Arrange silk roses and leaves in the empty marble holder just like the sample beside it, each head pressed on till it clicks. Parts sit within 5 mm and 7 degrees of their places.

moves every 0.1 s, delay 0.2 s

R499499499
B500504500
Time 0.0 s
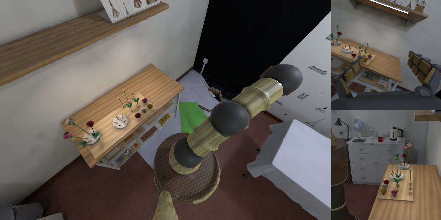C560 R566683386418507557552465578132e595579327

B501513500
B502526500
B503539500
B503550500
B504559500
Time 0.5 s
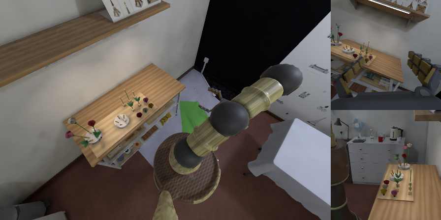C560 R564683384418507557552465578132e594579326

B505565500
R501499501 B505569499
B505570499
B505567500
B504562500
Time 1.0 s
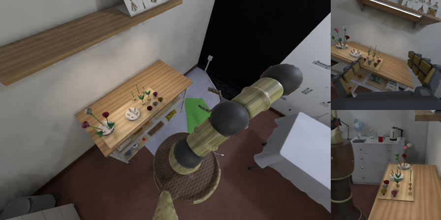C560 R566683386418507557552465578132e594579327

B503553500
B503543500
B502531500
B501518500
hold
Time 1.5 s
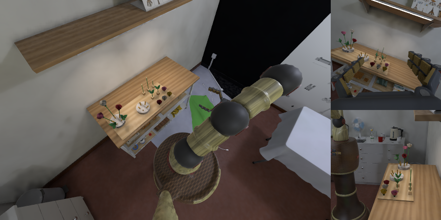C559 R567683387419507558552465578132e597579329

hold
hold
hold
hold
hold
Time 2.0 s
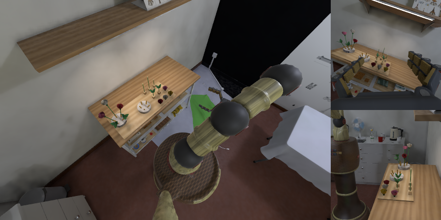C560 R566683386418507557552466578132e594579326

hold
hold
hold
R495502505500500500460
R489506511500500500460
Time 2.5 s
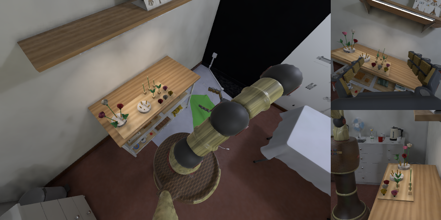C560 R566683386418507557552465578132e594579327

R481512521498500499460
R476517530497501498500
R471521537494501497500
R468523539493502497460
R468522540491502496460
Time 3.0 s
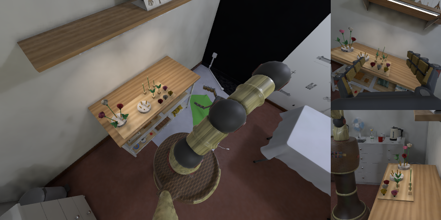C560 R556691400419512557551469580116e590583337

R468523540491502496460
R469522540491502496460
R469523539491502496466
R470522540491502495500
R469522540491502496500
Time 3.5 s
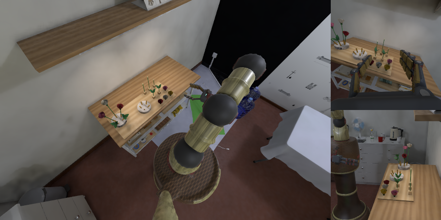C560 R542702418421524556551477583085e577586352

R469522540491502496500
R469523539491502496500
R470522539491502495500
R469522539491502495500
R469521540491502496500
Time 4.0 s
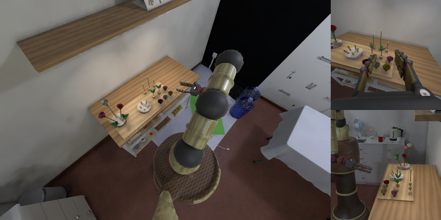C560 R527715438423538552551487585059e563592364

R469523539491502496500
R470523540492502496500
R471524538492502496500
R472525535493501496500
R475525531495501497500
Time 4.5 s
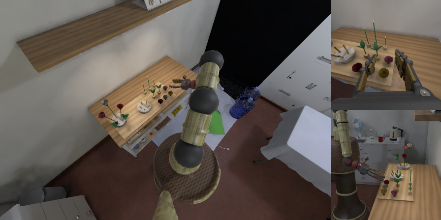C560 R510729459427552546552498585059e549601375

R480523524497501498500
R486520516
R492516508
R496511502
R499506500
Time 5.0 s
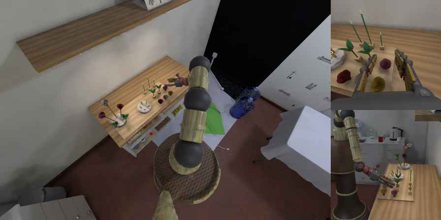C560 R503740469429555543552500585059e542613381

R500503499500501500500
hold
hold
hold
hold
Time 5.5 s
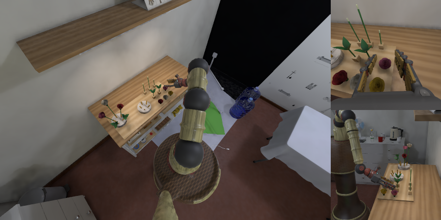C560 R502742469429555544553500585059e542615382

hold
R500497498
R500496497
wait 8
R499503497
R499508496
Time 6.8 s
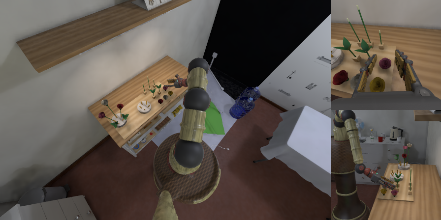C560 R502742469429555544553500585059e542615382

R498516495
R497519497
R495523498
R493521501
R493520502
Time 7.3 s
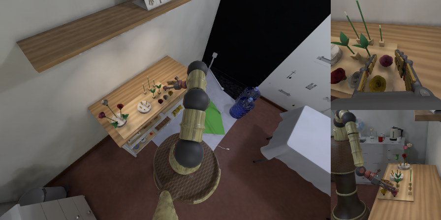C560 R501750468429555544553501585059e541622383

R493517503
R495513502
R496509501
R498506500
R498503500
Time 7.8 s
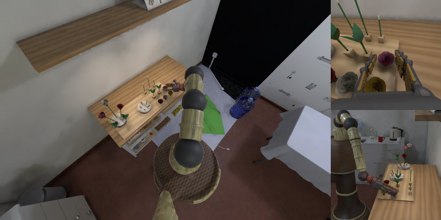C560 R498759470429555544553501585059e539631384

hold
hold
hold
R500498498500500500483
hold
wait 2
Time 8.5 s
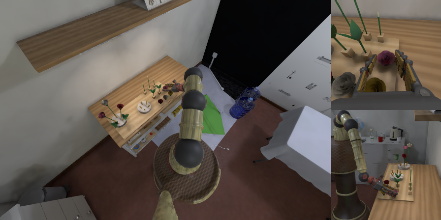C560 R498760470429555544553500585059e539633384

hold
hold
hold
hold
hold
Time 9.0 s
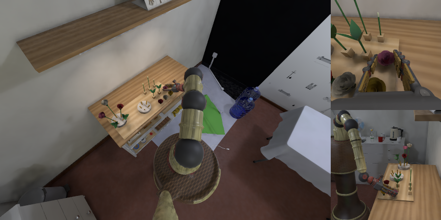C560 R498760470429555544553500585049e539633384

hold
R500490498
R501481498
R503466496
R504456492
R502448488
R496446485
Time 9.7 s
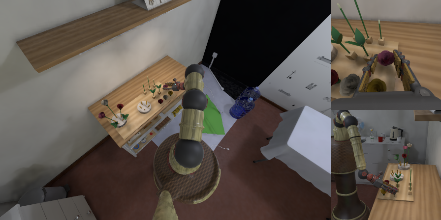C560 R499750469429555545554500584049e539622383

R485446486
R475449487
R467452490
R462455492
R459458493
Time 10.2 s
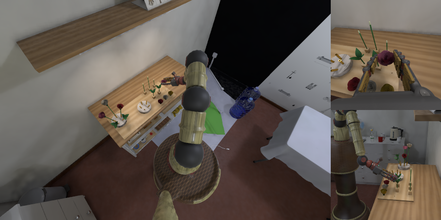C560 R491725463430555545554500584049e534597377

R457461493
R454465493
R452468494
R449473494
R448477494
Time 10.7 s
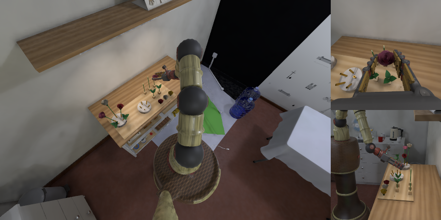C560 R469707461429555544553500585049e520582370

R449486493
R453495494
R463505495
R474512496
R487514496
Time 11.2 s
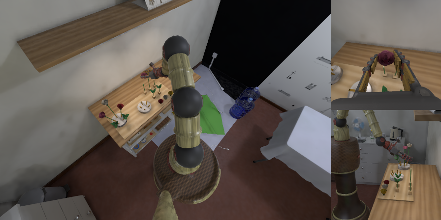C560 R446703459429556544553500585049e507579367

R496511497
R500505498
R501503498
hold
hold
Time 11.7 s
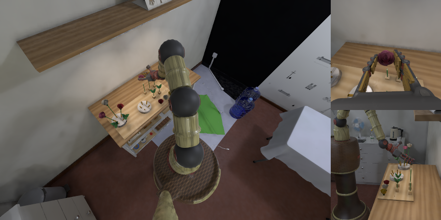C560 R443709459429555544553500585049e505583369

Re496501505
hold
hold
hold
hold
